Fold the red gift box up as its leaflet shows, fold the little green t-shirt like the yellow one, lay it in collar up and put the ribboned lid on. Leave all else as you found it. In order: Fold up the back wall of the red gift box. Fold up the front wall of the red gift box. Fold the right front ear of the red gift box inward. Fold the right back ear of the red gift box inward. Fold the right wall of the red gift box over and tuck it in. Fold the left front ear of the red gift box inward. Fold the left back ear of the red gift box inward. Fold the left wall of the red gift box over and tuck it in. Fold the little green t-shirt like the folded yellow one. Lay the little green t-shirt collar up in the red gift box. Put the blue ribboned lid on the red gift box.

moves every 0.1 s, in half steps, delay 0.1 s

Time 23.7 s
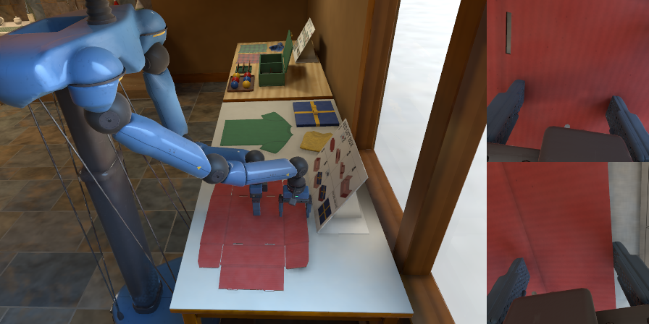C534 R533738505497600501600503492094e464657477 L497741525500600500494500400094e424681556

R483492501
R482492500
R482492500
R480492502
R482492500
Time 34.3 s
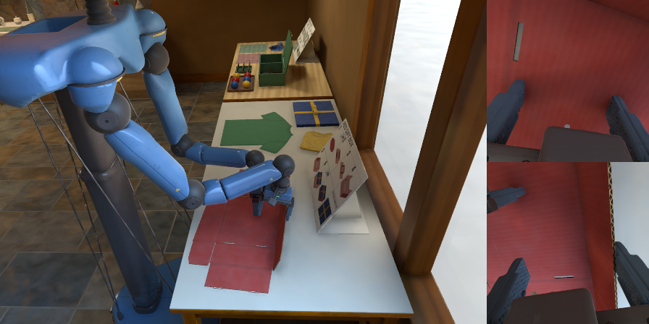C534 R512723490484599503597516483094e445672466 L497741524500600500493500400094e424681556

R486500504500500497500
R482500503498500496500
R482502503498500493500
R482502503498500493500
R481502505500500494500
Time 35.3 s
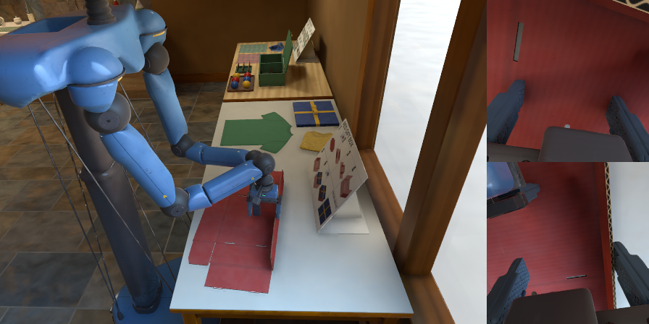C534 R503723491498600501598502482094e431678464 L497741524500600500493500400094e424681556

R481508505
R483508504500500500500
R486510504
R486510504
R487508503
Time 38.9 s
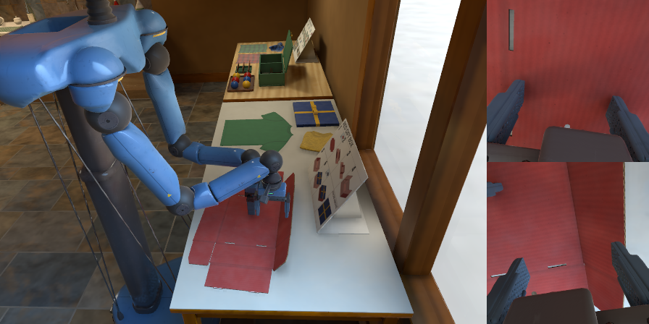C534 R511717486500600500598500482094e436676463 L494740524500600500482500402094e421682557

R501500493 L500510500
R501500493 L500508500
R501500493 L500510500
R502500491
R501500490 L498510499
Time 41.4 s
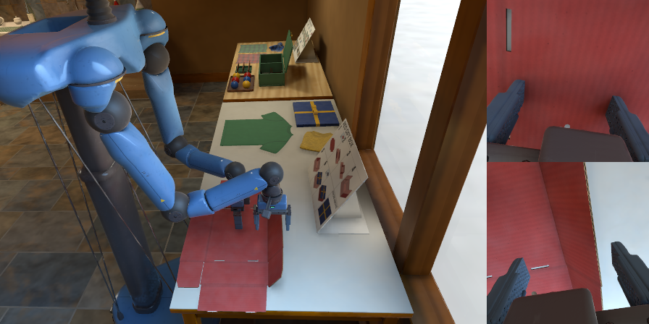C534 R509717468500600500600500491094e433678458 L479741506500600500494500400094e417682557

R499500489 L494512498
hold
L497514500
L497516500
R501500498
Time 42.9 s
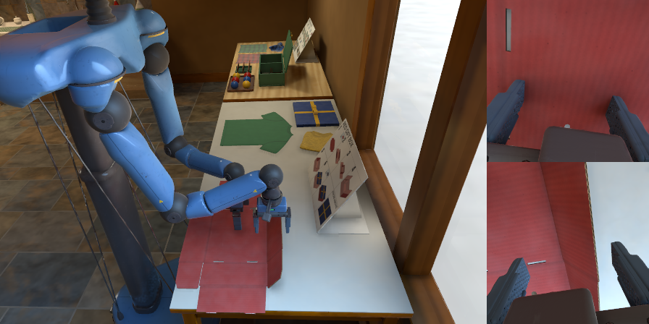C534 R509717465500600500600500494094e432678457 L478741506500600500494500400094e417682557

R500532500
R499534502
R496530502
R494526500
R494520500
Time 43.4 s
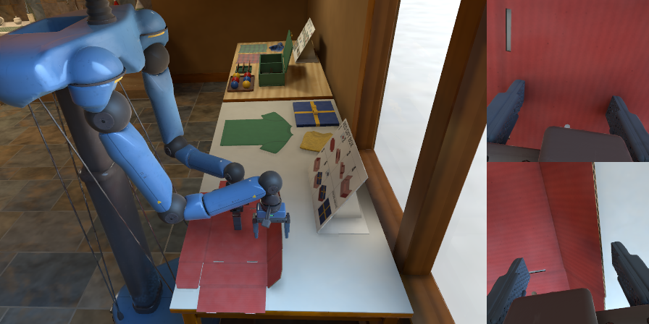C534 R508725466500600500600500494094e430679457 L478741506500600500494500400094e417682557

R494512500
R492508501
R489502501
R487498500
R482494500
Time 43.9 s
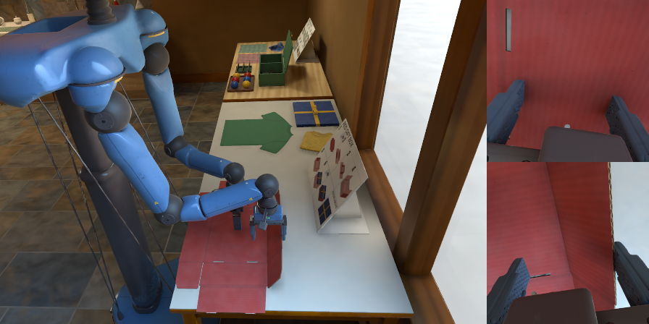C534 R505727466500600500600500494094e428680457 L478741506500600500494500400094e417682557

R476492501
R473492501
R470494501
R467496501
R465498502
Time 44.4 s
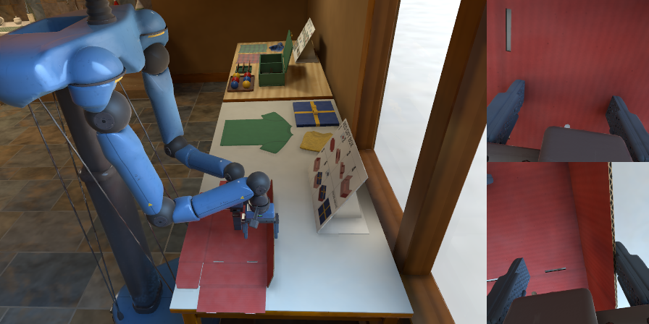C534 R498724467500600500600500494094e421681456 L478741506500600500494500400094e417682557

R465500502
R465504502
R466506500
R466508500
R467512501
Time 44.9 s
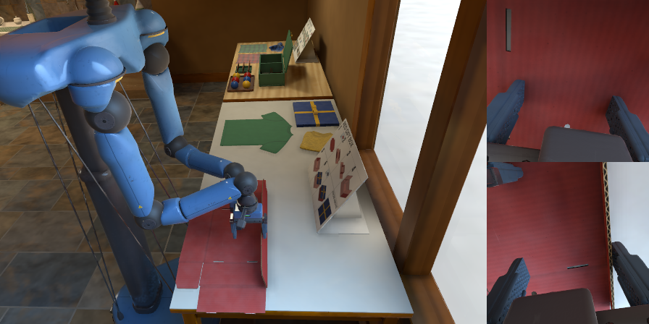C534 R489725467500600500600500494094e412682455 L478741506500600500494500400094e417682557

R470516501
R470520501
R473524501
R476526501
R480526499
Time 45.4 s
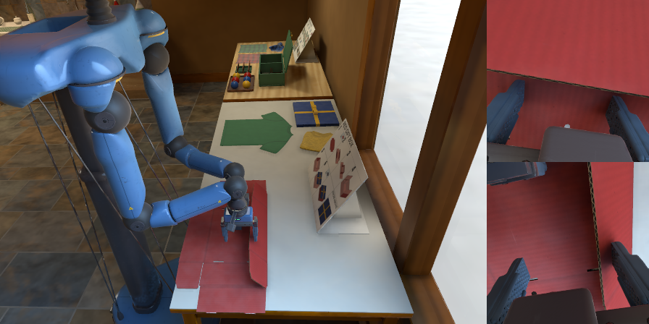C534 R481729468501600500600499494094e403682454 L478741506500600500494500400094e417682557

R482528500
R482532500
R482536500
R483540499
R483540499
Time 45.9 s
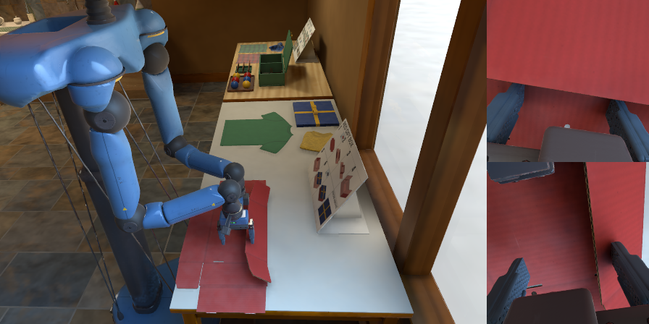C534 R478732468505600500600495493094e398682453 L478741506501600500494500400094e417682557

R483544499
R484546500
R486546498
hold
L496516499500500503500
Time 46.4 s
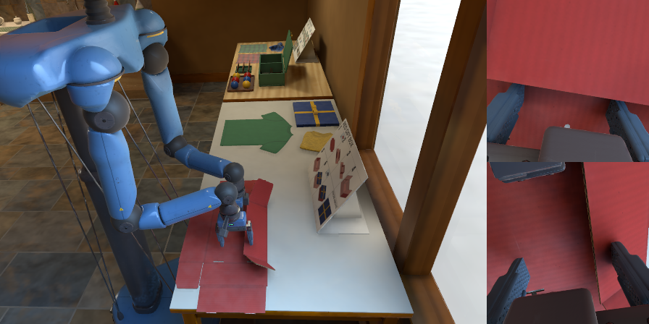C534 R477734468508600499599492493094e395682452 L478741506501600500494500400094e417682557

hold
hold
hold
hold
R501510498
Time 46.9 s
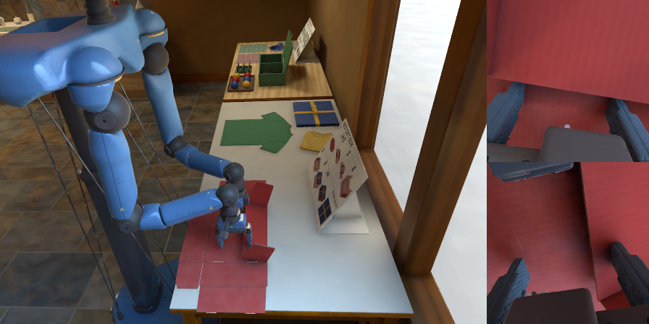C534 R476736468504600500600496494094e396682452 L478741506501600500494500400094e417682557

R504500498
R507490498
R511482499
R517478499
R521474497
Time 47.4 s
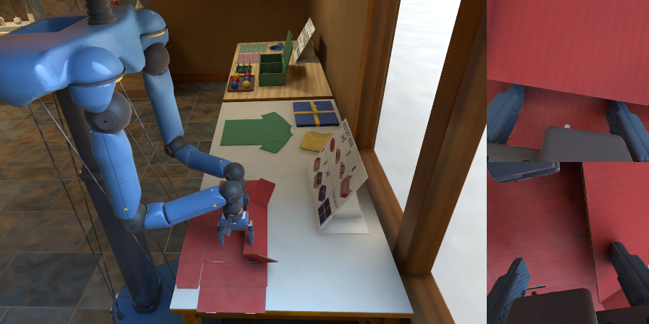C534 R478733468501600500600499494094e399682453 L478741506500600500494500400094e417682557

R524474496
R528476498
R531480497
R534484497
R534486497
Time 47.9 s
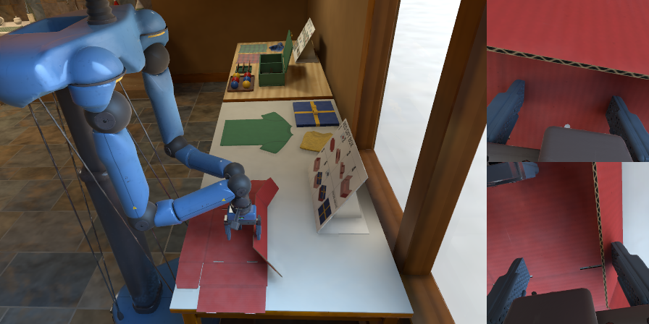C534 R485726468500600500600500494094e407682454 L478741506500600500494500400094e417682557

R537488497
R538488495
R537488497
R531488497
R525486498
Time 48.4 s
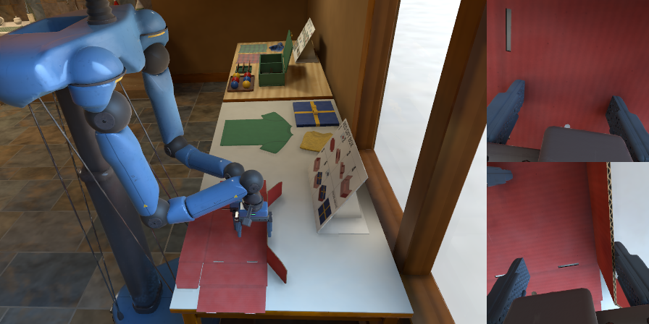C534 R495722467500600500600500494094e417682456 L478741506500600500494500400094e417682557

R515484497
R504482498
R497480500
R496478499
R497486497
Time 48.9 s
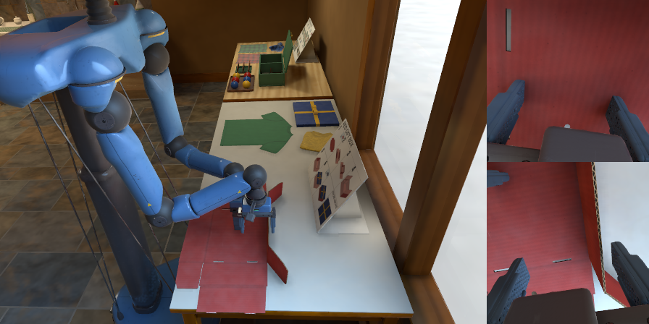C534 R496717467500600500600500494094e421681456 L478741506500600500494500400094e417682557

hold
R500500500
hold
R496502499
R465504502500500497500
R429506503501500496500
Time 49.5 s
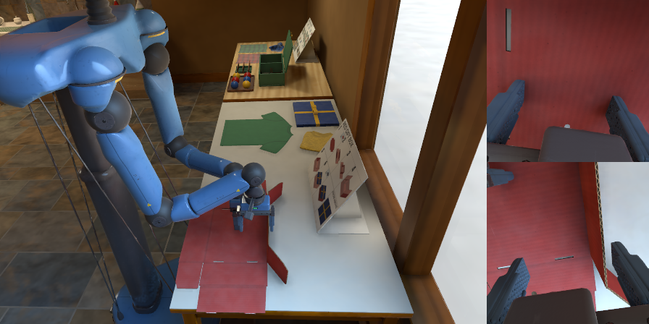C534 R495716467500600500600500494094e420681456 L478741506500600500494500400094e417682557

R415508505501500496500
R417508506500500494500
R421510504
R426512504500500497500
R431514505501500496500
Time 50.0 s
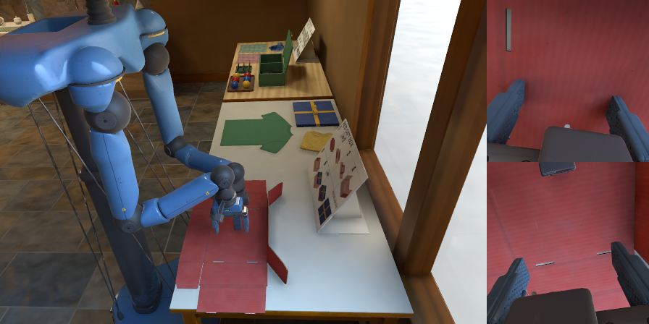C534 R472718468505600500600495494094e397682452 L478741506500600500494500400094e417682557

R434514504501500496500
R438514503500500497500
R443516502500500497500
R449516502501500496500
R455516501501500496500
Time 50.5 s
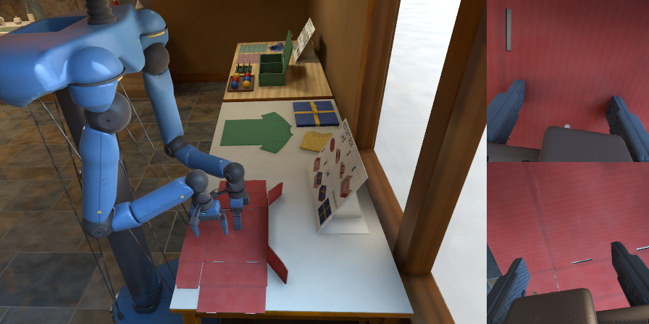C534 R454722469509600499599491494094e377677444 L478741506500600500494500400094e417682557

R459518502500500497500
R463518503500500497500
R467520501500500497500
R470522501501500496500
R473524501501500496500
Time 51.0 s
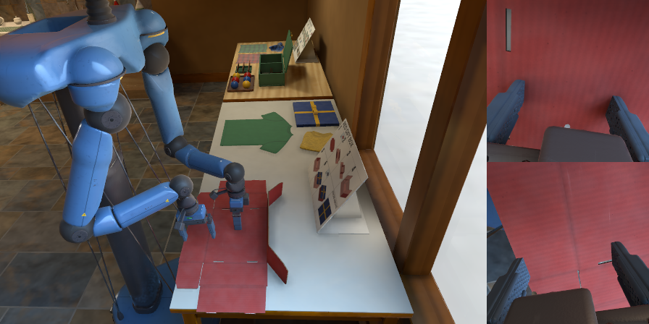C534 R444727470513599499599487494094e366671434 L478741506500600500494500400094e417682557

R473526501500500497500
R476530501500500497500
R482530500500500497500
R487526500500500497500
R493524499
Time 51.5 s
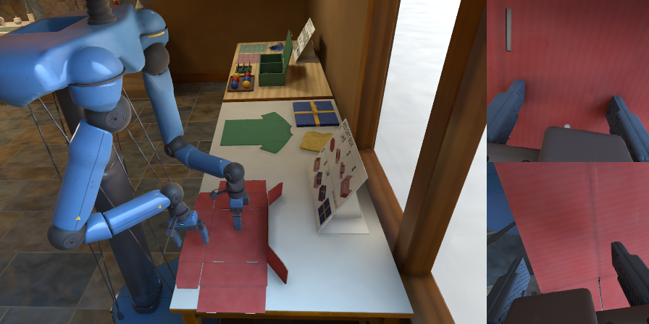C534 R437734471516599499598484494094e364667424 L478741506500600500494500400094e417682557

R497522500
R500520500
R501518498
R501516498
R503514500
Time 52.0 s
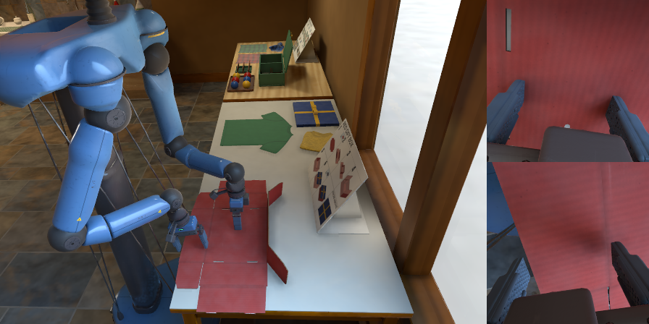C534 R436740471517599499598483494094e365667422 L478741506500600500494500400094e417682557

R503514500
hold
R501502498
hold
hold
R506502500
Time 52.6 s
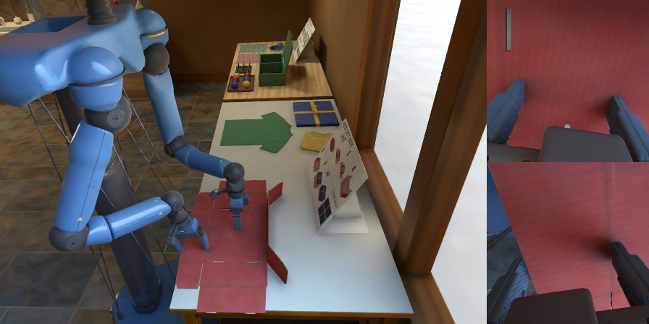C534 R437742471517599499598483494094e365667423 L478741506500600500494500400094e417682557

R510502498501500498500
R510502498
R508500499
R507496501
R507494501
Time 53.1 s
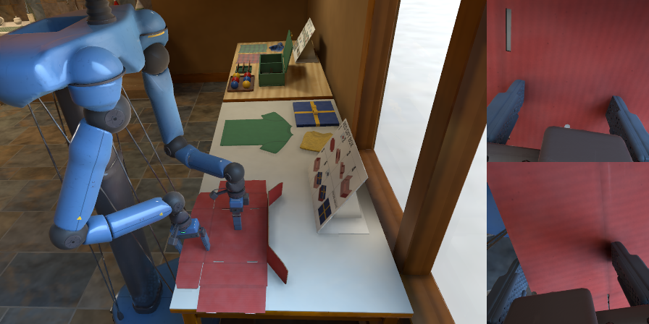C534 R438742470517599499598483494094e365668425 L478741506501600500494500400094e417682557

R507490501
R507486501
R508484499
R510484501
R510482501
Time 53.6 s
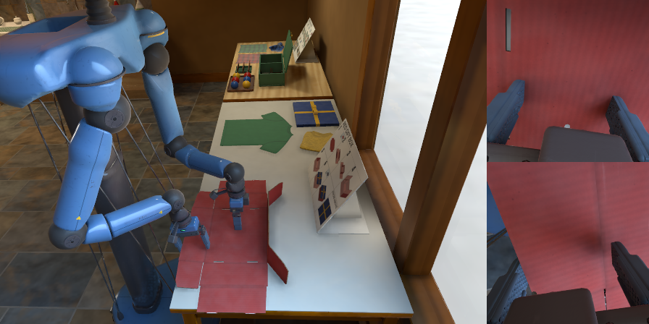C534 R438739470517599499598483494094e364667425 L478741505501600500494500400094e417682557

R510480501
R512480502 L496516502
R512480502
R514478502
R516476503
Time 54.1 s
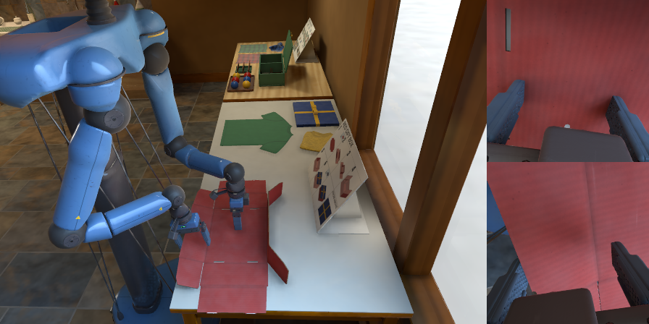C534 R439735470517599499598483494094e364668426 L478741505501600500494500400094e417682557

R519476503
R520476501
R522476502
R523478501
R524478502
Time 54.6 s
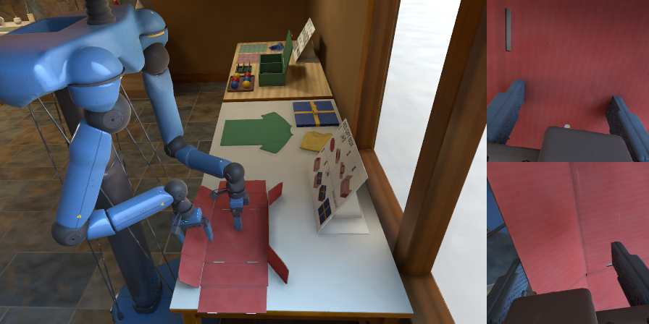C534 R442729470517599499598483494094e364669429 L479741505501600500494500400094e417682557

R526480501
R527482502
R527484502500500497500
R528486500
R528488500
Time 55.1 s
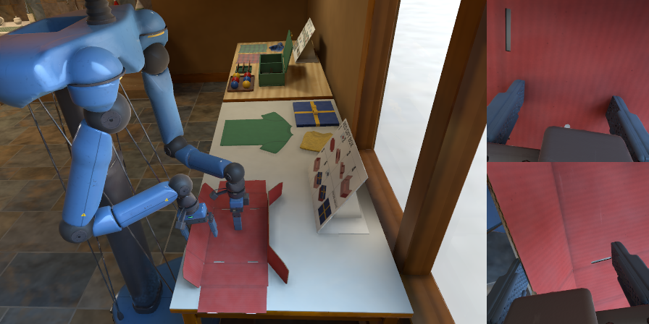C534 R447724470517599499598483495094e366671434 L479741505501600500494500400094e417682557

R528488500
R527490499
R518494500
hold
hold
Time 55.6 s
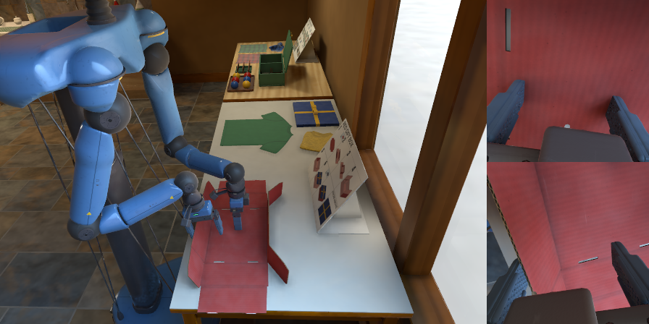C534 R452722470517599499598483494094e369674439 L479741505500600500494500400094e417682557

hold
R516500500502500501500
R524500499502500504500
R530502499500502506500
R533502499499502507500
R534502497499500507500
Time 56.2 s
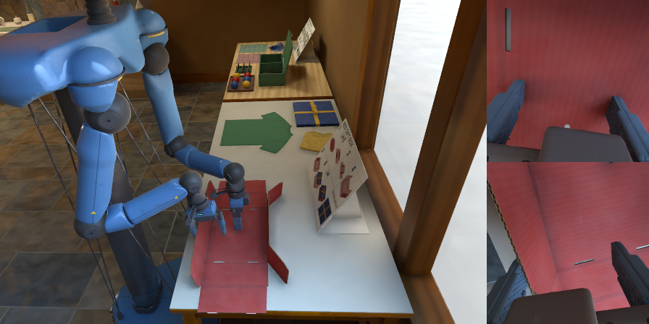C534 R455722469514599500599486494094e373676442 L479741505501600500494500400094e417682557

R534504497500500506500
R535508498502500507500
R535510498501500508500
R535512498499500507500
R533514499499500507500
